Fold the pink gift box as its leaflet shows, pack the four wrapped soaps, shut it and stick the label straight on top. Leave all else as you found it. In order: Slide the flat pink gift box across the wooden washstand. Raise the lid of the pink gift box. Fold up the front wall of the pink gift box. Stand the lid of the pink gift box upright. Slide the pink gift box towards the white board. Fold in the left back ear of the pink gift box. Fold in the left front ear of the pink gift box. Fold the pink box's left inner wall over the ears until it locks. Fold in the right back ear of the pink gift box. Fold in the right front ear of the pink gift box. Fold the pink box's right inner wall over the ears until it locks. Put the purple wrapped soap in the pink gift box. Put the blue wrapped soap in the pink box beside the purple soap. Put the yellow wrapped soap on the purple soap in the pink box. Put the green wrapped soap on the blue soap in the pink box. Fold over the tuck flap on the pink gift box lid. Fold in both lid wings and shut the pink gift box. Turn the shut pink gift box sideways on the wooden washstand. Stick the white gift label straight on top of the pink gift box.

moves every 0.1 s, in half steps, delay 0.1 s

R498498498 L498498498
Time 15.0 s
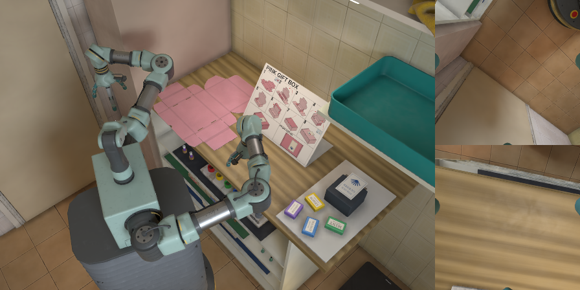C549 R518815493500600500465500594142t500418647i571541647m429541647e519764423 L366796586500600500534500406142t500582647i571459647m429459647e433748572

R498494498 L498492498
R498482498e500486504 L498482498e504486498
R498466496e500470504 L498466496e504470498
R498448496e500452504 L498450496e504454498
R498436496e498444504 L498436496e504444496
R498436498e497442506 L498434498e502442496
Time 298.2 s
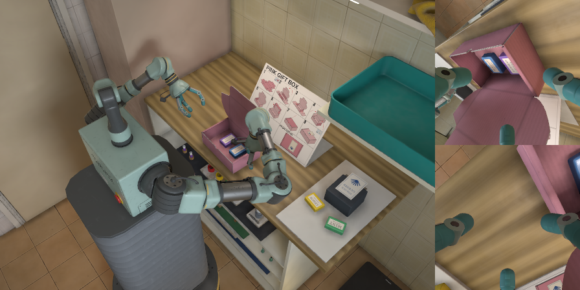C549 R528818503500600500542500591078t500453647i540523647m460523646e536774436 L461806571554574460458565564082t500549646i542476646m458475647e370795574

R591510426500454500500
R597510429500454500500e497526445
R597512429498454500500e494526453
R597512429500454500500e492528461
R597512429500454498500e491524467
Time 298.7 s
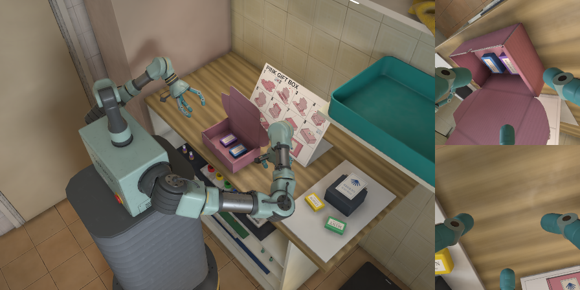C549 R548821488499600500509500600078t500453647i540523647m460523646e537779421 L461806571554574460458565564082t500549646i542476646m458475647e370795574

R597512429500454498500e491524473
R597510429500452498500e492520483
R597512429500454500500e493518493
R597510429500452500500e494514501
R593512431500454498500e495510510
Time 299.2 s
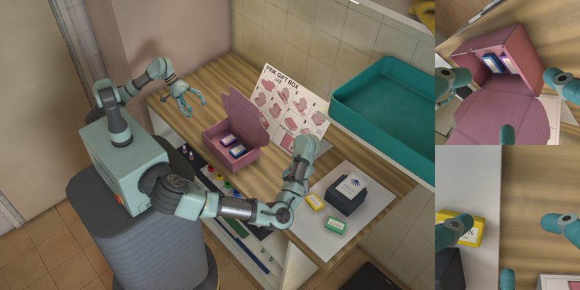C549 R569824474499600500476499597078t500453647i540523647m460523646e535783415 L461806571554574460458565564082t500549646i542476646m458475647e370795574

R582508440500458498500e496504516
R565506450500466498500
R539504470
R517500486498490498500
hold
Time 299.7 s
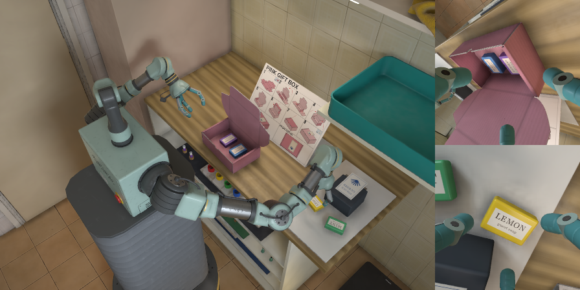C549 R585826463499600500452499588078t500453647i540523647m460523646e535784416 L461806570554574460458565564082t500549646i542476646m458475647e370795574

hold
hold
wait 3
R496498500
hold
hold
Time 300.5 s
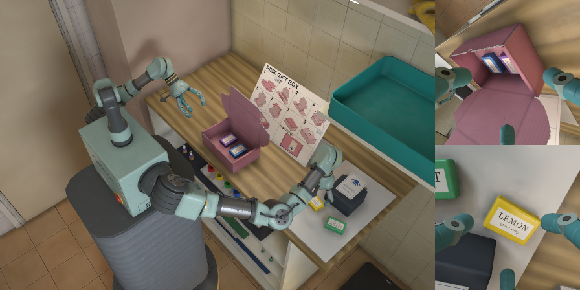C549 R585826463500600500452500588078t500453647i540523647m460523646e535784416 L461806571554574460458565564082t500549646i542476646m458475647e370795574

R498508498
R498520498
R498534496
R498544498
R498550496
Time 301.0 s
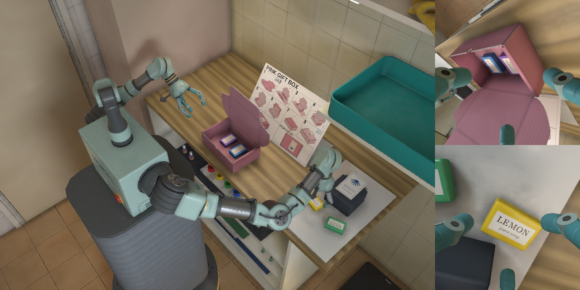C549 R585830463500600499452500587078t500453647i540523647m460523646e534785417 L461806571554574460458565564082t500549646i542476646m458475647e370795574

R498550498
R496544498
R498534498
R498522498
hold
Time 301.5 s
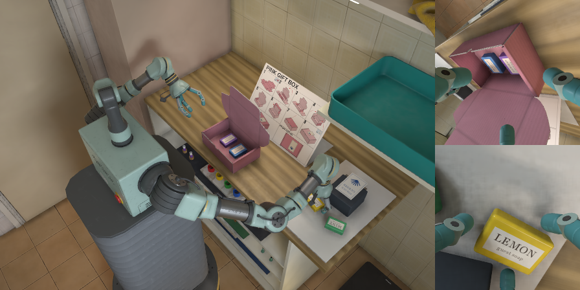C549 R585840463500600500452500588078t500453647i540523647m460523646e531790418 L461806571554574460458565564082t500549646i542476646m458475647e370795574

hold
Rt500504500i496498500m504498500
Rt500505500
Rt500505500i496498500m504497500
Rt500505500i496498500m504497500
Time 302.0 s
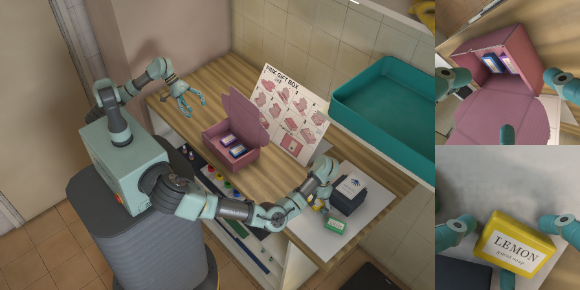C549 R585841463500600500452500588071t500457647i538522647m463522646e531790418 L461806571554574460458565564082t500549646i542476646m458475647e370795574

Rt500505500i496497500m504497500
Rt500505500i496497500m504498500
Rt500506500i496497500m504498500
Rt500506500i495498500m504498500
Rt500506500i495498500m504498500
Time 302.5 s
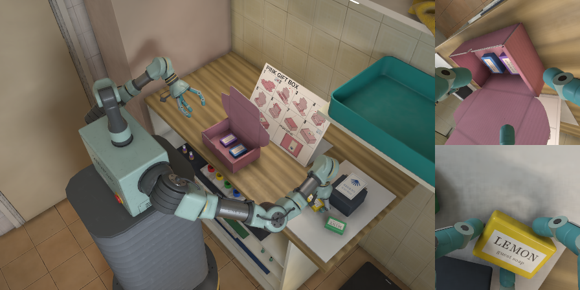C549 R585841463500600500452500588057t500464647i532518647m468518647e531790418 L461806571554574460458565564082t500549646i542476646m458475647e370795574

Rt500502500i498499500m501499500
Rt500505498i494496498m507496498
Rt500509497i488492496m513493496
Rt500512496i485491495m515491495
hold
R496496498
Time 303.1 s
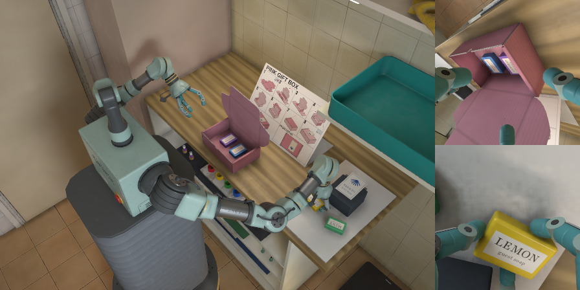C549 R585841463500600500452500588052t500467646i530517646m470517646e531790418 L461806571554574460458565564082t500549646i542476646m458475647e370795574

Rt500510497
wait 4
R498470500
R496444502500502500500
R481420512502508500500
R462422524500516500500
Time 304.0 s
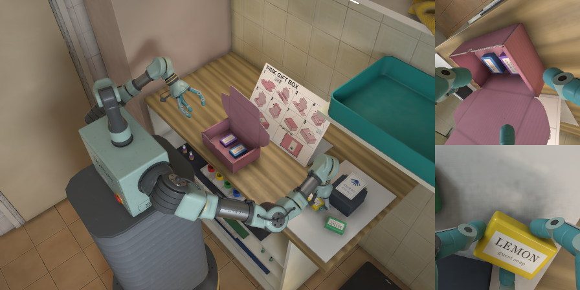C549 R585838463500600500452500588052t500467646i530517646m470517646e532789417 L461806571554574460458565564082t500549646i542476646m458475647e370795574

R431438546500526500500
R410456562500536500500
R395472572500542500500m514493496
R390476574502544500500e505492515
R388476576502544502500e507488527
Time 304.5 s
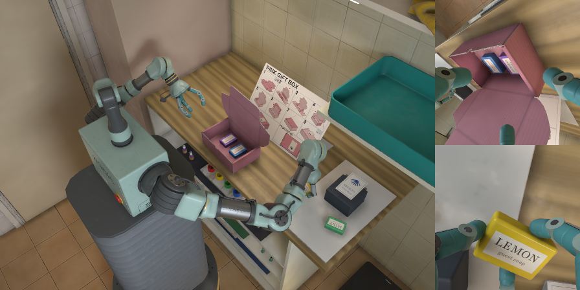C549 R571826472501600500469501595052t500467646i530517646m470517646e534786415 L461806571554574460458565564082t500549646i542476646m458475647e370795574

R388476576502544502500
R388478578500544502500
R388478578500544502500
R388476576500544502500e504474563
R390476576502544500500
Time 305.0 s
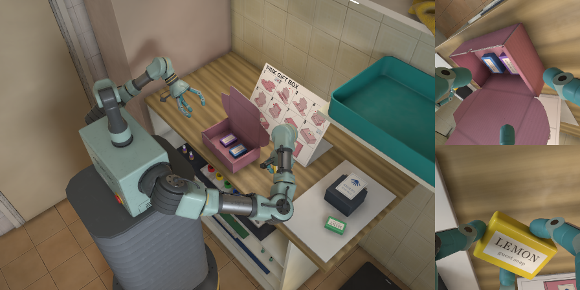C549 R548822489500600499501501600052t500467646i530517646m470517646e536781421 L461806571554574460458565564082t500549646i542476646m458475647e370795574

R394478580502544500500
R401482587502544500500
R410488596500544502500e480482605
R420492605500544502500
R425496611500544502500
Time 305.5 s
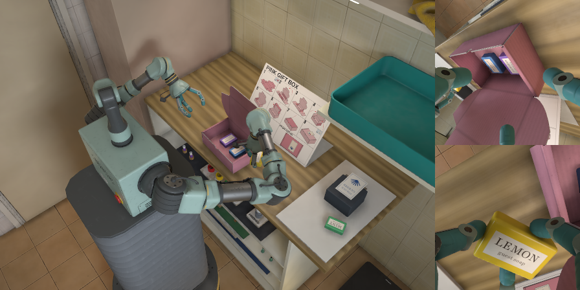C549 R526818506501600500533500595052t500467646i530517646m470517646e535775438 L461806571554574460458565564082t500549646i542476646m458475647e370795574

R429496614502544500500
R429498612502544500500e445488615
R429496610502542500500e435492612
R429496610502542500500
R429496610502542500500
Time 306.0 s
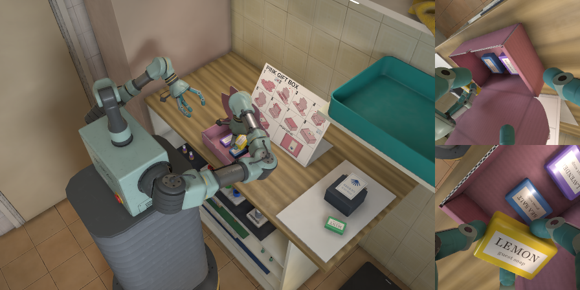C549 R510818531500600499561501579052t500467646i530517646m470517646e525772463 L461807571554574460458565564082t500549646i542476646m458475647e370795574

R434506602502542498500
R441520589500538498500
R460556560
R477586532502512500500
R491590507
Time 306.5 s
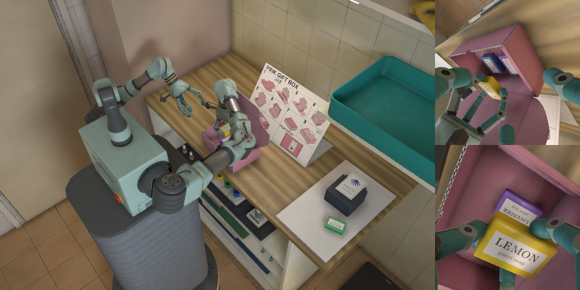C549 R496821552500600499581500559052t500467646i530517646m470517646e508769483 L460806571554574460458565564082t500549646i542476646m458475647e370795574

R498566496
R500538496i486493495m515494495
R498524496
hold
R498504496
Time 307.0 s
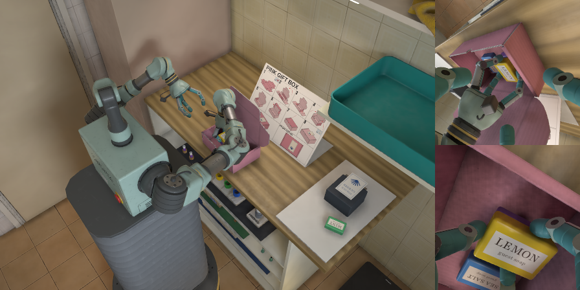C549 R496835553500600500582500557052t500467646i530517646m470518646e503777483 L461806571554574460458565564082t500549646i542476646m458475647e370795574

hold
hold
hold
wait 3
R501496494
Ri485494495m514493495
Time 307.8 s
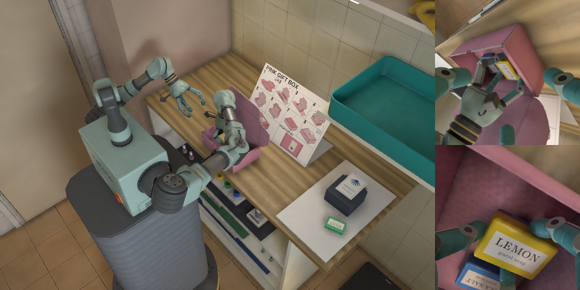C549 R495837553500600500582500558052t500468646i530517646m470518646e503778483 L461806571554574460458565564082t500549646i542476646m458475647e370795574

hold
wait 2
Rt500505499i492497498m507496498
Rt500499500i500499500m501500500
Rt500498500i501501500m499501500
Rt500497500i502501500m498501500
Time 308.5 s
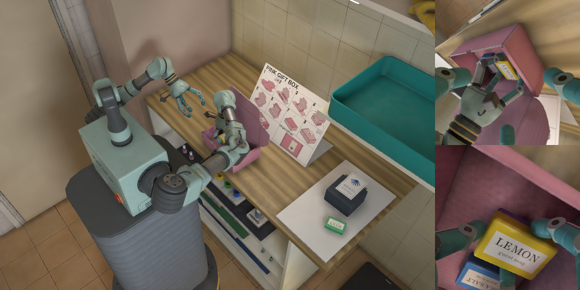C549 R496837553500600500582500558055t500466647i531518647m469518646e503778482 L461806571554574460458565564082t500549646i542476646m458475647e370795574

Rt500497500i503502500m497502500
Rt500494500i505503500m495503500
R498486496t500494500i503502500m497502500
R498474496
R500456498
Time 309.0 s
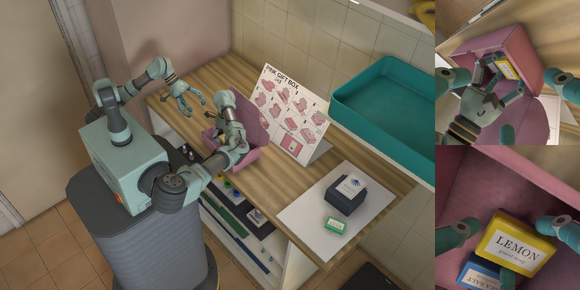C549 R495836553500600500582500558066t500459647i536520647m464521646e503778482 L461806571554574460458565564082t500549646i542476646m458475647e370795574

R500442496t500496500i503502500m497502500
R507420487500498500500t500494500i505503500m495503500e520464500
R515408469500494500500
R531422445500482500500
R546454422500468500500
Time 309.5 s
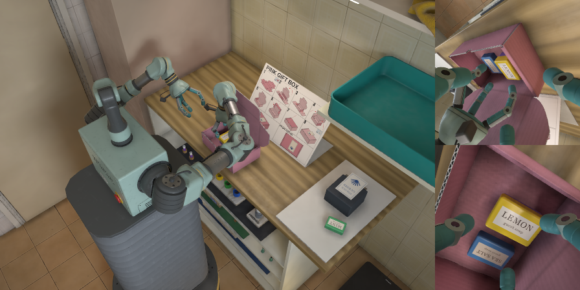C549 R497822551500600500581500559077t500453647i540523647m460523646e508772482 L460807571554574460458565564082t500549646i542476646m458475647e370795574

R558482401500456500500
R565494388500450500500e571520404
R570496382500450500500e566524398
R570498380498450500500e558524393
R570496380498452500500e552518392
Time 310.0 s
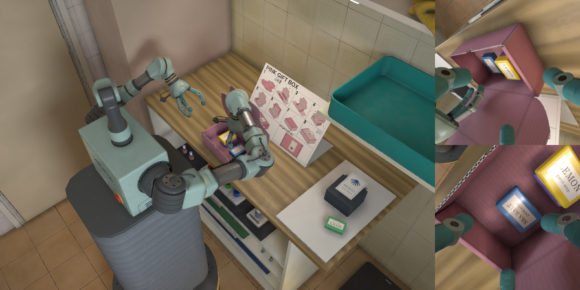C549 R510818530500600501558499582078t500453646i540523647m460524646e524772464 L461806571554574460458565564082t500549646i542476646m458475647e370795574

R570496380498452500500e547516390
R572496380498452500500e539516389
R573498382500452500500e531518388
R579500391500452500500e520522395
R586502398500452500500e513522407
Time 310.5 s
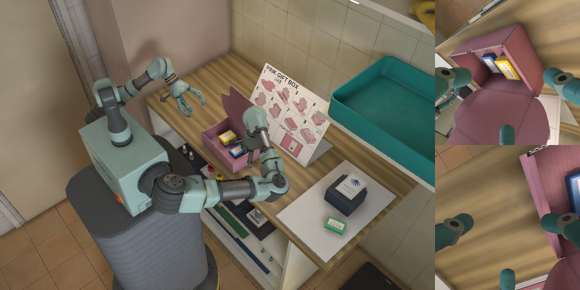C549 R526818505500600501525499597078t500453646i540523647m460524646e534776439 L461806571554574460458565564082t500549646i542476646m458475647e370795574

R592506404498450500500e504524416
R597508407498450500500
R599510407498450500500e501510424
R601510405500450500500
R601510405500450498500
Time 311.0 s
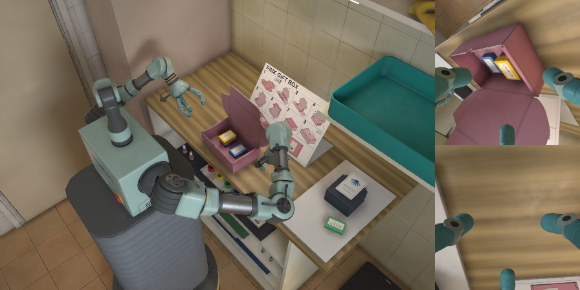C549 R546820485500600500489500599078t500453646i540523647m460524646e536780420 L461806571554574460458565564082t500549646i542476646m458475647e370795574

R599508405500450500500
R599508407500450498500
R599508407500450498500
R599508407500450498500
R599508407498450498500
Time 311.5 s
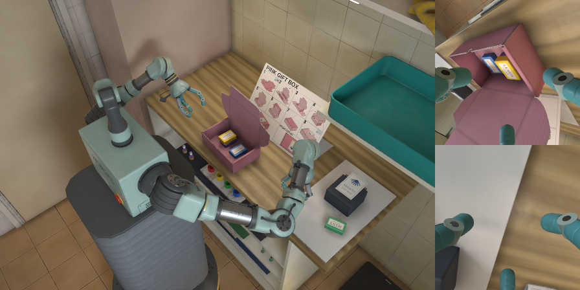C549 R568822466500600500454499589078t500453646i540523647m460524646e535782407 L461806571554574460458565564082t500549646i542476646m458475647e370795574

R599506407498450498500
R599508407500450498500
R599508407500450500500
R595508411500450500500
R584508422498456498500
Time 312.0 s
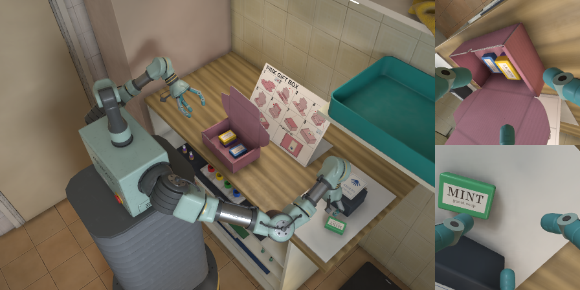C549 R590824447499600500426499567078t500453646i540523647m460524646e535783405 L461806570554574460458565564082t500549646i542476646m458475647e370795574

R566506436500464498500
R540502460498478498500
R518496482500488498500
hold
R498496500
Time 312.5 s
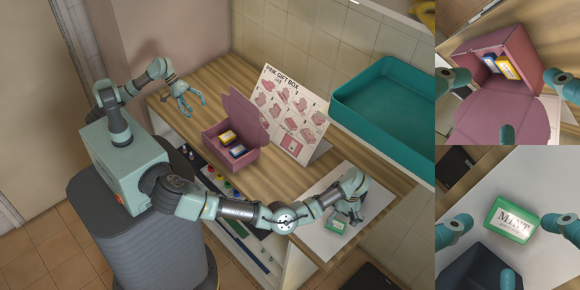C549 R602826436499600500414499550078t500453646i540523647m460524646e537777409 L461806570554574460458565564082t500549646i542476646m458475647e370795574

hold
hold
R498508500
R498518498
R496534498
R496544498
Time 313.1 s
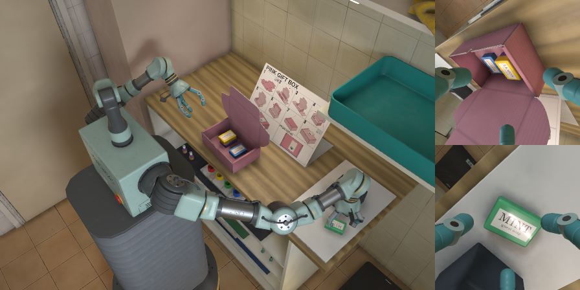C549 R602828436499600500414499550078t500453646i540523647m460524646e537777410 L461806570554574460458565564082t500549646i542476646m458475647e370795574

R496550500
R498550500
R496544498
R496536498
R496520498
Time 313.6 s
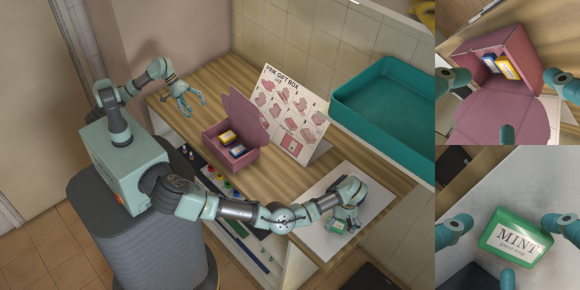C549 R602839436499600500414499550078t500453646i540523647m460524646e536780411 L461806570554574460458565564082t500549646i542476646m458475647e370795574

hold
hold
Rt500504500i496498500m504498500
Rt500505500m504497500
Rt500505500i496498500m504497500
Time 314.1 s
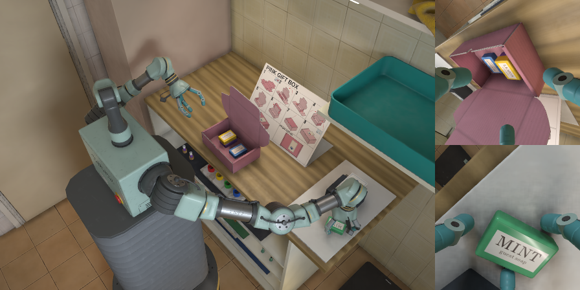C549 R602841436499600500414499550074t500455647i539522647m461523646e536781412 L461806570554574460458565564082t500549646i542476646m458475647e370795574

Rt500505500i496497500m504497500
Rt500505500i496497500m504498500
Rt500505500i496497500m504498500
Rt500505500i495498500m504498500
Rt500505500i495498500m504498500
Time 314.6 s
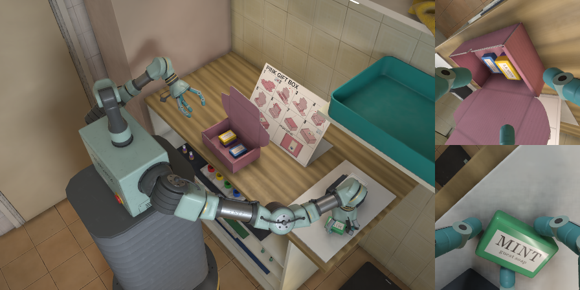C549 R602841436499600500414499550061t500462647i533519647m467519647e536781412 L461806570554574460458565564082t500549646i542476646m458475647e370795574

Rt500505500i495498500m504498500
Rt500505500i499500500m500501500
Rt500501499i497498499m503499499
Rt500505498i491495497m508495497
Rt500509497i486492495m514491496
Rt500511497i485492495m515491495
Rm515493496
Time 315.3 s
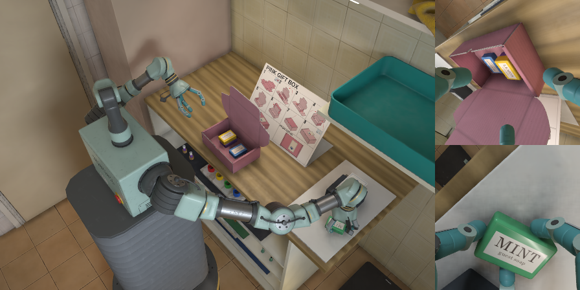C549 R602841436499600500414499550053t500467646i530517646m469518646e536781412 L461806570554574460458565564082t500549646i542476646m458475647e370795574

hold
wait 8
R494496501
hold
hold
hold
